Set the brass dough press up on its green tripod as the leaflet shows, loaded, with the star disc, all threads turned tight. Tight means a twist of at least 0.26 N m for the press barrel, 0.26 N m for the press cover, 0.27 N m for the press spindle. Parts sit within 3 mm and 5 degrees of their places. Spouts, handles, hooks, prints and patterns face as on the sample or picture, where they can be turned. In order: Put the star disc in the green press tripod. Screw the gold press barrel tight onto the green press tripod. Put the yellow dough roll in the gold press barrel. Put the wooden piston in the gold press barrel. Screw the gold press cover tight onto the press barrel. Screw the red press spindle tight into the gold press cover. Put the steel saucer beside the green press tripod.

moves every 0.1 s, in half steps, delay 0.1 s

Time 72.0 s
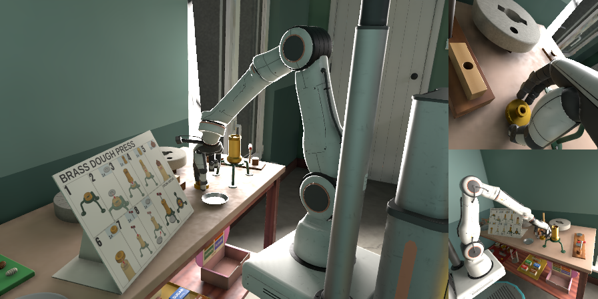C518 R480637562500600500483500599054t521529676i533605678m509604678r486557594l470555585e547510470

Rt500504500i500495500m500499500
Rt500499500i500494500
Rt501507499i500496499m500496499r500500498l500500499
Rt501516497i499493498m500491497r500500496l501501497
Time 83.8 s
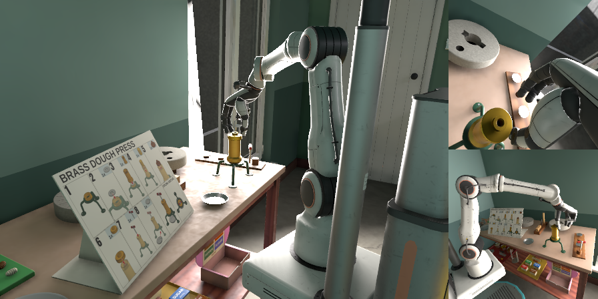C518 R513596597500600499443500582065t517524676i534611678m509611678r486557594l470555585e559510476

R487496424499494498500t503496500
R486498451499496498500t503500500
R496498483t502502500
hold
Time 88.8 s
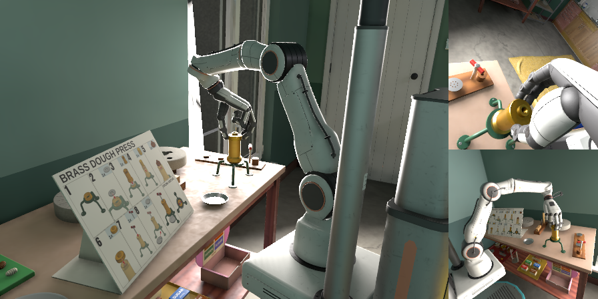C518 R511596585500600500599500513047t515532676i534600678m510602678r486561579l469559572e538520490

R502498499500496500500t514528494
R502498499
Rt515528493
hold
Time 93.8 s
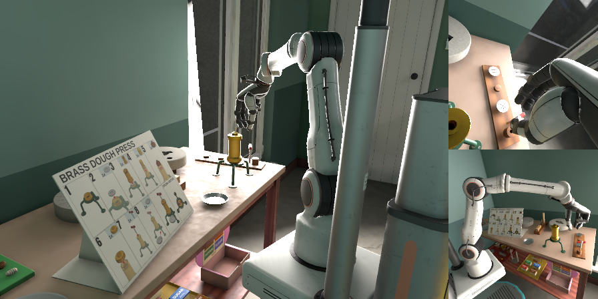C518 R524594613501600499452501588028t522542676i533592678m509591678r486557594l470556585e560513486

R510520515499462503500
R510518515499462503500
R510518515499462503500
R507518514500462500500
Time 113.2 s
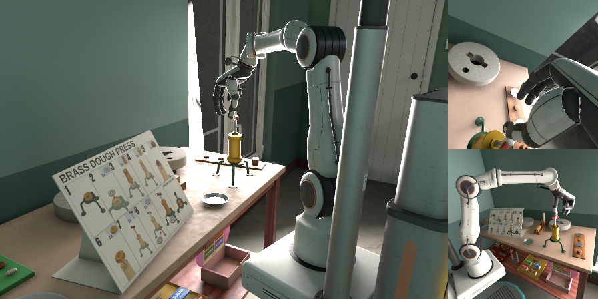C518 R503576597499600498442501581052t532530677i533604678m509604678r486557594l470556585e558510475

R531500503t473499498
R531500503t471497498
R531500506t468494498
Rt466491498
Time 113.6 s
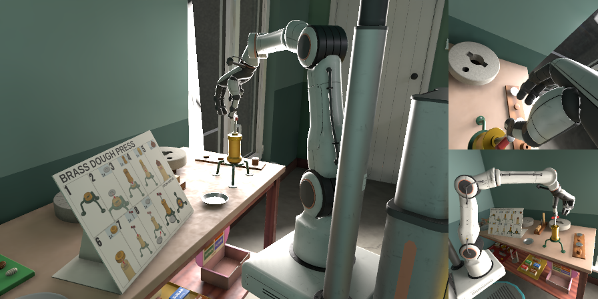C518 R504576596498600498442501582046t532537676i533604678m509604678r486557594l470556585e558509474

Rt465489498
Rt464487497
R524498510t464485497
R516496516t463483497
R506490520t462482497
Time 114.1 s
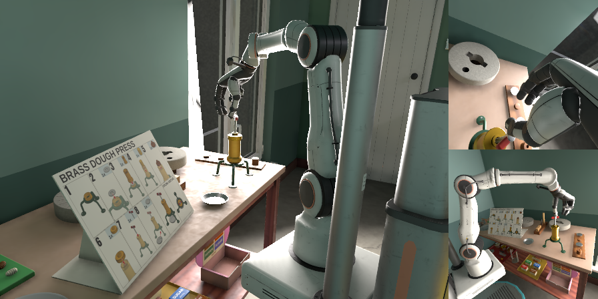C518 R504576595498600498443501582046t531537675i533604678m509604678r486557594l470556585e558509474

R506474520t462484496
R511454517t464487496
R518438512
R519446507
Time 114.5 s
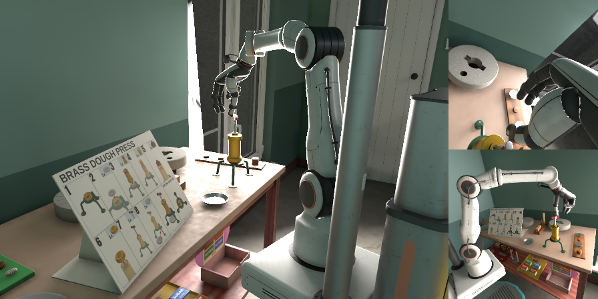C518 R502572598498600499443500582054t521529676i533604678m509604678r486557594l470556585e558510476

R503470501t516506503
Rt524511504
Rt524511503
Rt512506501
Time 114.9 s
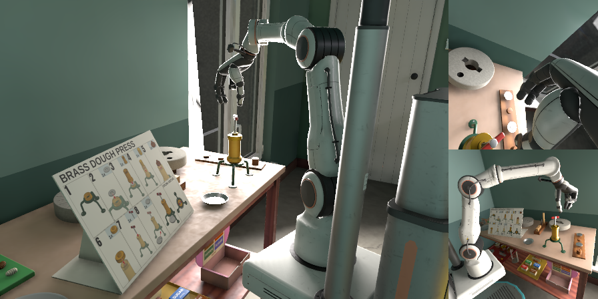C518 R504565599500600499440500580060t509523676i533604678m509604678r486557594l470556585e558511477

hold
hold
R492492474500496500500t501494500i500506500m500506500
R483488449500492500500t501488500i500512500m500512500
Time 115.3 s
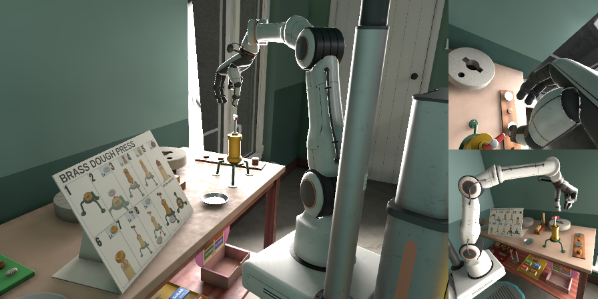C518 R504565599500600499440501580054t521529677i533604678m509604678r486557594l470556585e557511477

R470492426502486499500t501483500i500516500m500516500
R460506416500482500500t500482500i500518500m500517500
R455522415500482500500t500484500i500515500m500515500
R457538418498482501500
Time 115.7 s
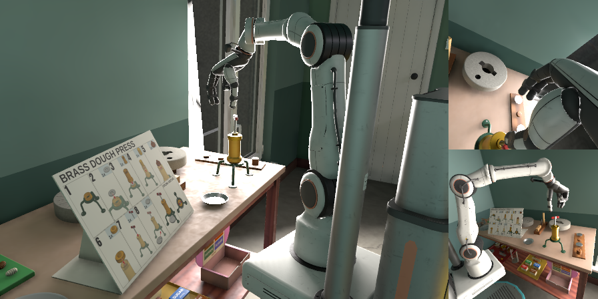C518 R498565585500600500433500574087t522513677i533621678m509621678r486557594l470556585e559508467

R466556424498482501500
R475566430498482501500
R482576435498482501500
R492578438498484501500
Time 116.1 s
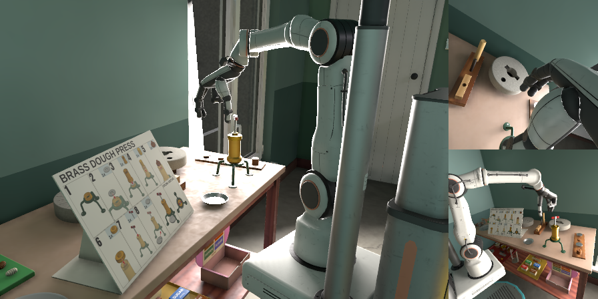C518 R490576569500600500423500564106t521502677i533630678m509630678r486557594l470556585e562507458

R500582440498486501500
R506582441498486501500
R509580441498486501500
R512578439498488501500
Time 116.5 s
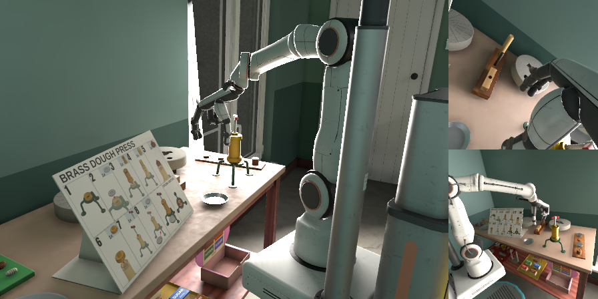C518 R489594556500600500416500555106t521502677i533630678m509630678r486557594l470556585e565506452

R512578436500488500500
R512576436500488500500
R511576434497486499500
R511574437497486499500
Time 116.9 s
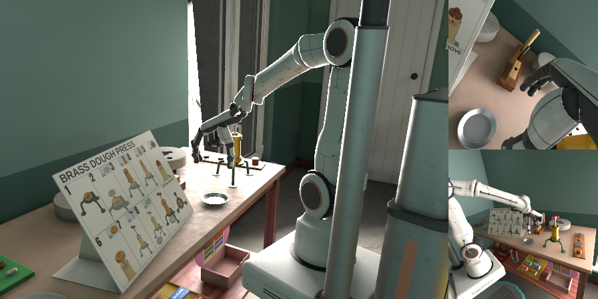C518 R492611542500600501412500547106t521502677i533630678m509630678r486557594l470556585e568506447

R507566449500490500500
R504550463500492500500
R501526480
hold
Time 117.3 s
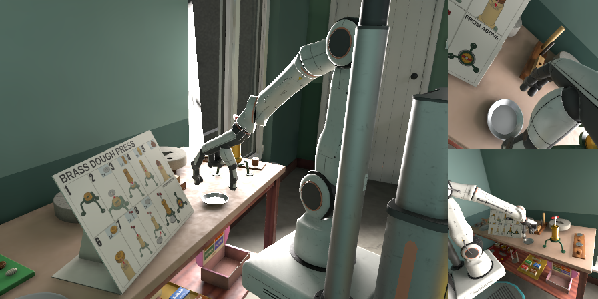C518 R493625531500600500408500539106t521502677i533630678m509630678r486557594l470556585e568507446

R501500502
hold
hold
R502498499
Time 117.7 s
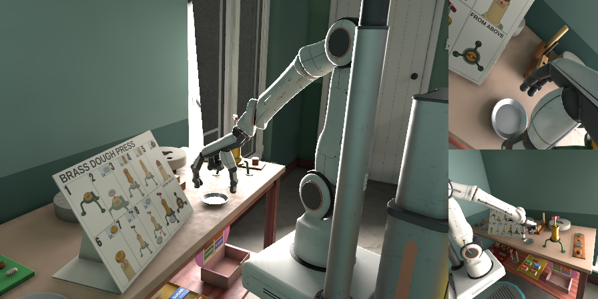C518 R493626530500600500408500539106t521502677i533630678m509630678r486557594l470556585e568506446

hold
R500510500
R500532500
R500546500
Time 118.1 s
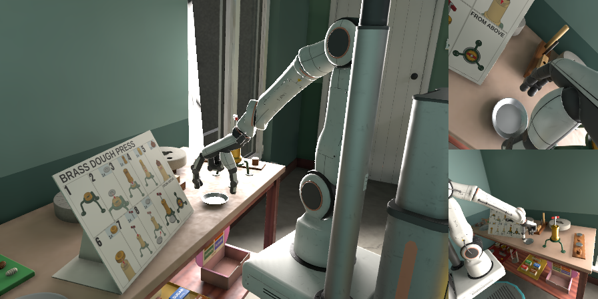C518 R493628530500600500408500539106t521502677i533630678m509630678r486557594l470556585e568506447

R500548500
R502534499
R502516499
hold
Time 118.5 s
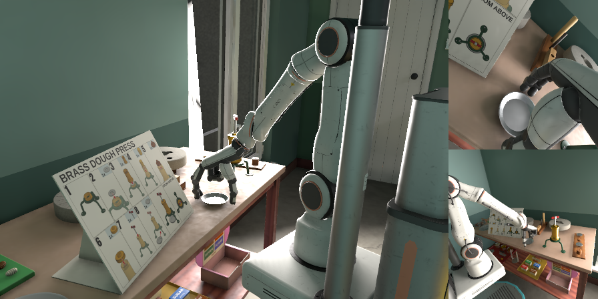C518 R493637530501600499408501539106t521502677i533630678m509630678r486557594l470556585e564506453

hold
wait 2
R501500502
hold
hold
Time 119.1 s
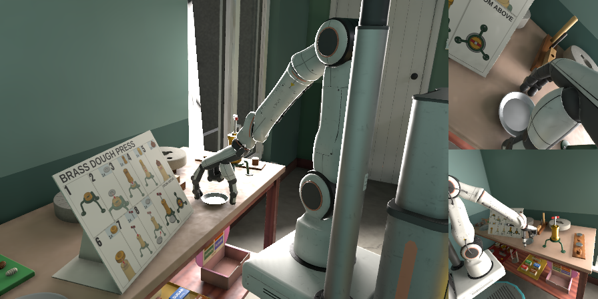C518 R493637530500600500408500539106t521502677i533630678m509630678r486557594l470556585e564506453

hold
Rt500504500i500495500m500495500
hold
Ri500495500m500495500
Rt500503500i500495500m500495500
Rt500503500i500495500m500495500
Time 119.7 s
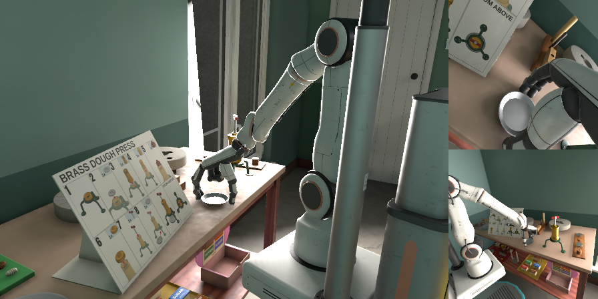C518 R493637530500600500408500539098t522506677i533625678m509626678r486557594l470556585e564506453

Rt500503500i500495500m500495500
Rt500504500i500495500m500495500
Rt500504500i500495500m500495500
Rt500499500i500501500m500495500
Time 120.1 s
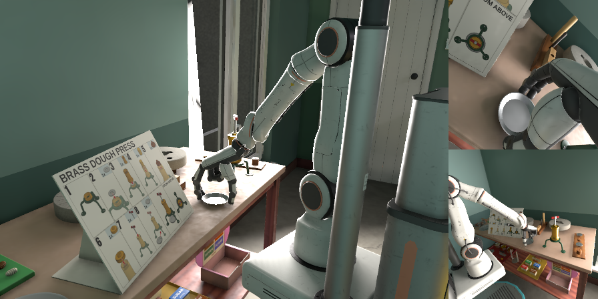C518 R493637530500600500408500539090t522508677i533620678m509620678r486557594l470556585e564506453

Rt500501500i500499500m500499500
Rt500506500i500498500m500499500r500500498l501500498
Rt500511500i500495500m500498499r500500496l501500496
R500494500t500511500m500496499r500500496
R500486500t500511500i500494500m500494499r500500496l501501496
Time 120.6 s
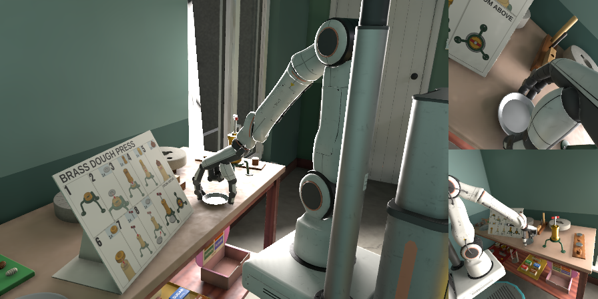C518 R493637530500600500408500539088t522509677i534619678m509618678r486557592l470556583e564506453

R500476500r500500496l501501496
R500472500r500500496
R501476502r500501496l500501497
Rr500501496l500501497
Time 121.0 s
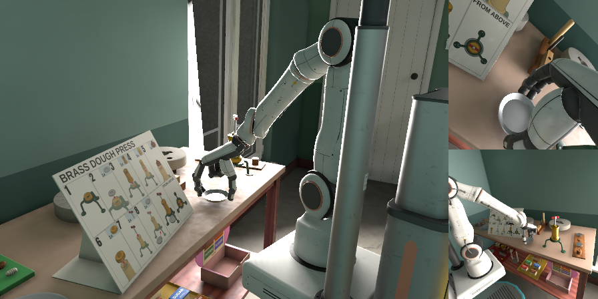C518 R493633530500600500408500539087t521510677i534618678m509618678r486557587l470557578e566506450

hold
R502500499t501511500r499501496l500501497
hold
R507494503500506500500
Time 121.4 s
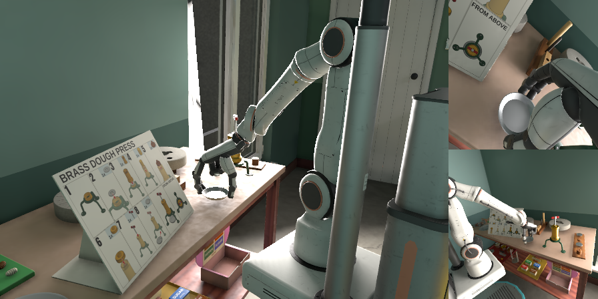C518 R493631530500600500408500539087t521510677i534618678m509618678r486558582l470558575e566506450

R518484512500516500500r500502499l500501498
R531472520500526500500
R542462527500532500500
R547456531500536500500r499502499
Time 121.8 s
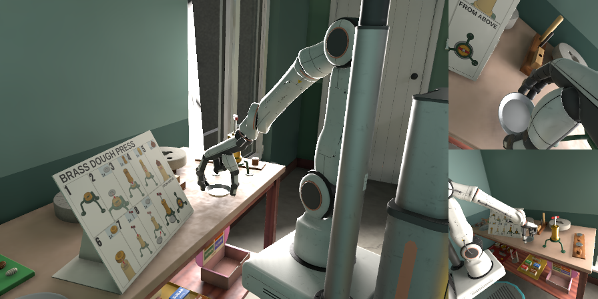C518 R497628533500600500412500548087t522510677i534618678m509618678r486559580l469559572e568507446

R546454529500538500500
R545458527501540497500
R547462526501540497500
R547470526501538497500
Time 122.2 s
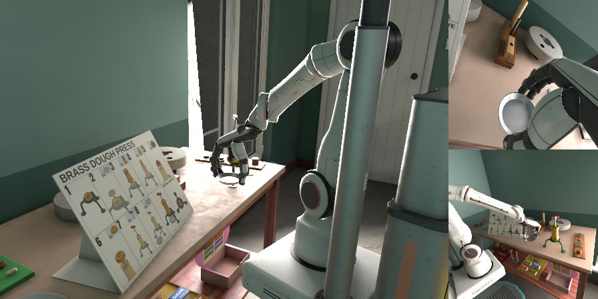C518 R506619539499600499430500571087t522510677i534618678m509618678r485561579l469560572e572508436

R546476525501538497500
R545484523501538497500
R542490523501538497500
R542498523501538497500
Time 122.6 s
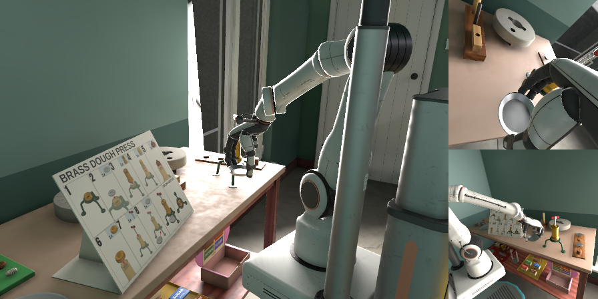C518 R516614544499600499453500588087t522510677i534618678m509618678r485561579l469560572e574509430

R540504524501538497500
R536512524501538497500
R533518528502538496500
R531524532502538496500
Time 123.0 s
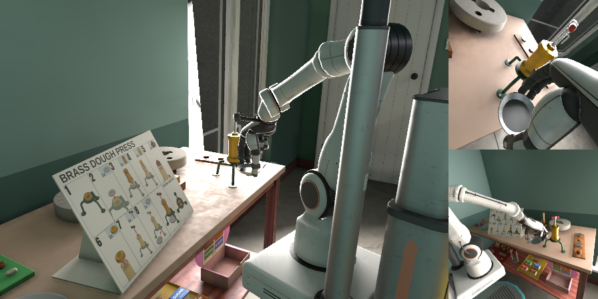C518 R524615549499600499480501598087t522510677i534618678m509618678r485561579l469560572e574509431

R528528534501538497500
R525532536501538497500
R522536540502538496500
R519538545503538498500
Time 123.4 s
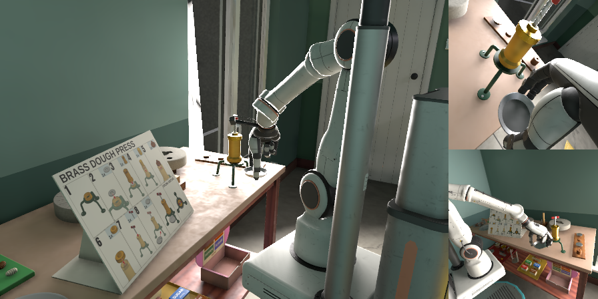C518 R530621556499600499509501600087t522510677i534618678m509618678r485561579l469560572e570507440

R516540549502538499500
R514536549501538497500
R512534547501536497500
R497528543502528499500
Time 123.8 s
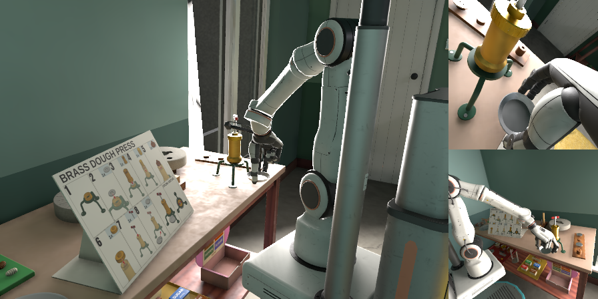C518 R534629566499600499536501593087t522510677i534618678m509618678r485561579l469560572e563506456

R477522537502516499500
R469520526502506499500
R478520515
R492516506502500499500
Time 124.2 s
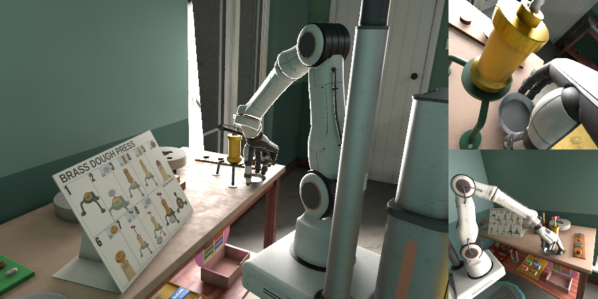C518 R531635574500600499549501587087t522510677i534618678m509618678r485561579l469560572e556508469

hold
R499500498
hold
hold
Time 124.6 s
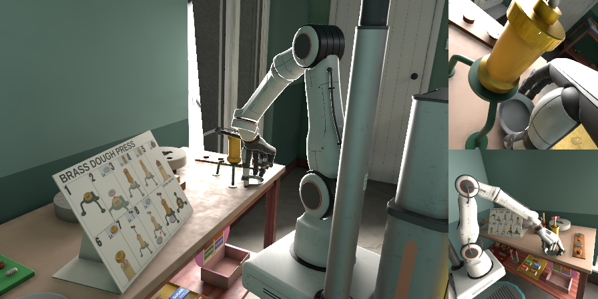C518 R530637575500600500549500587087t522510677i534618678m509618678r485561579l469560572e555509471

R502500499500502500500t500505500i499497500m500498500
R502498499500504500500t499500500i500500501m500499500
R500498500500504500500t500499500i500501500m500501500
R500498500500504500500t500499500i500502500m500502500
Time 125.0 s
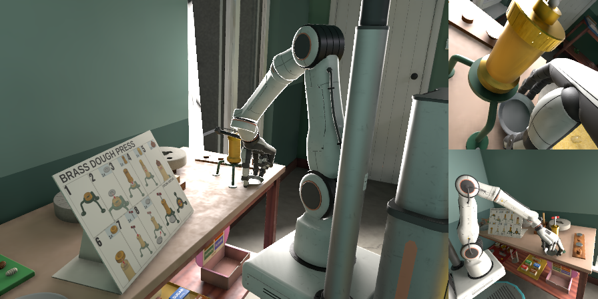C518 R529637575500600500551500586088t522509677i534619679m509618678r485561579l469560572e555509471

R502500499500504500500t500498500i500502499m500503500
R505498497500504500500t500497500i500503500m500503500
R524498486t500494500i500508500m500509500r500498505l501498505
R547496473t500496500l500498504
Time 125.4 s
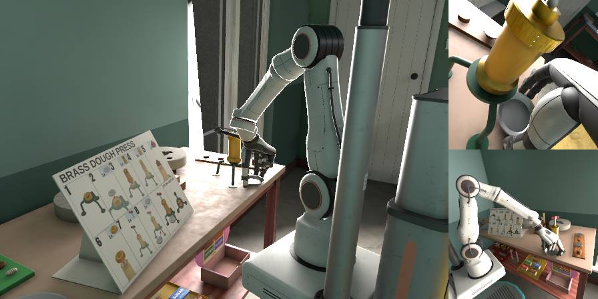C518 R530637575500600500553500585094t522506677i534622678m509621678r485561579l469560572e554509472

R557496466t500499500r500497510l501497508
R554496469r500499506l500499505
R533498480r500500505l500500505
Rr500500503l501500502
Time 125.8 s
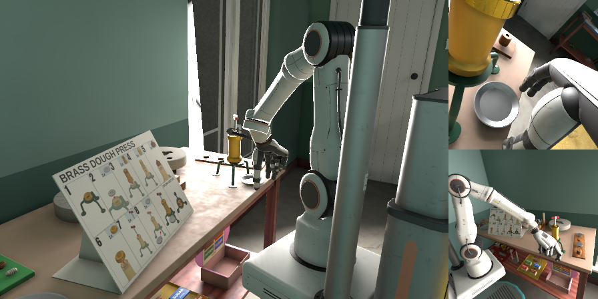C518 R541636568500600500553500585103t521504677i534628678m509629678r486558589l469556580e559507464

R500500500r500500503l501500502
Rl501500502
R502498499500502500500t500502500i500498500m500497500r500499503l501499503
R504498495503508505500t500508500i500493500m500492500r500499502
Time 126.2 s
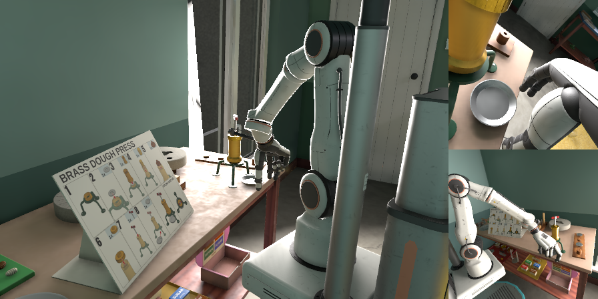C518 R542636568500600500553500585103t522504677i534628678m509629678r486558592l469557583e560507463

R507498493508514509500t500512500i500489500m500488500
R510498491511518512500t500511500i500489500m500488500
R514500488512522514500t500511500i500489500m500488500
R512500489509522513500t500510500i500488500m500488500
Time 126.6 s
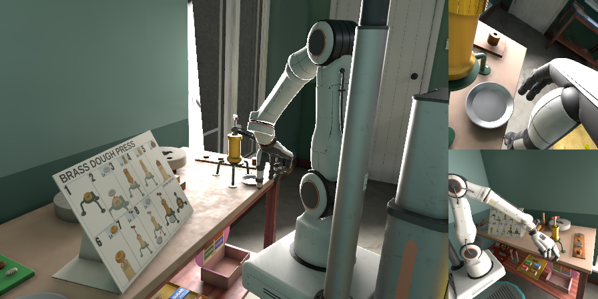C518 R543636567493600506562500578079t522516677i534616678m509616678r486557594l470555585e561507461

R510500491508518512500t500510500i500488500m500488500
Rt500509500i500487500m500488500
R502500496t500509500i500487500m500488500
Rt500510500i500487500m500488500
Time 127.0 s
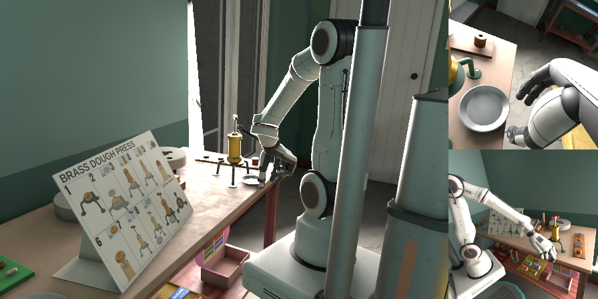C518 R545636566487598512570500571052t522527677i534601678m509601678r486557594l470555585e562507458

Rt500510500i500486500m500488500
Rt500511500i500493500m500489500
Rt499511500i500493500m500495500
Ri500498500m500499500
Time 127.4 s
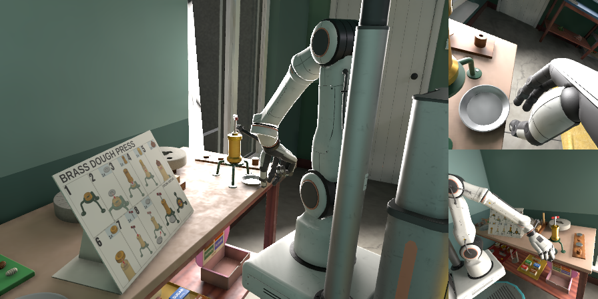C518 R544636565488599512570500572025t522540677i534587679m509586678r486557594l470555585e562507458

Rt500502499i499495499m500498499r500500499l500500499
R498498501t500502500i500499500m500499500r501500500l501500500
R493498504t500502500i500499500r501500500l501500500
R487500506t500506499i500498499m500499499r500500499l500500499
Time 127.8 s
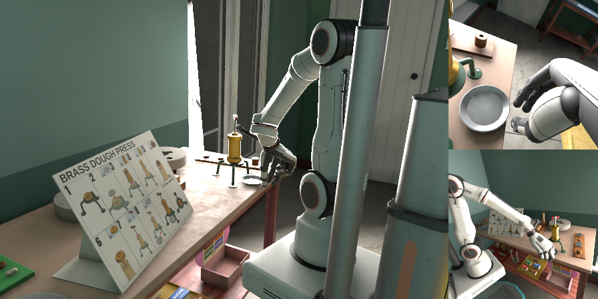C518 R544636566488599512570500572017t521545677i534583678m509584678r486557594l470555584e562507458

R482500510t500503500i500500499m500499500r499500500l499500500
R477500513i500501500l500500501
R470500516m500500501l500500501
R468500517
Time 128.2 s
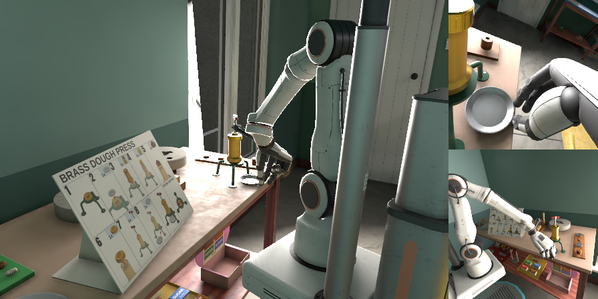C518 R540636568488599512570500571013t521549677i534584678m509584678r486557594l470555585e561507461

R468498517
R468498517
R466500518l501500500
R468500517
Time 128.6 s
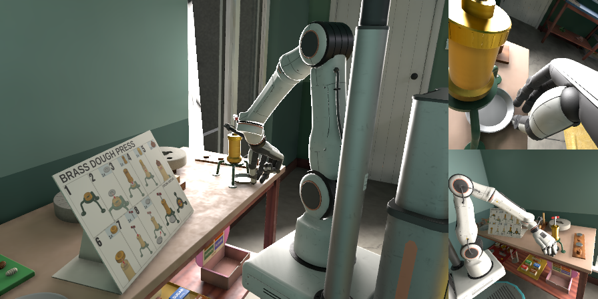C518 R533636572488599512570500571014t521549677i534584678m509584678r486557594l469555585e558508466

R482498510
R495498503
hold
hold
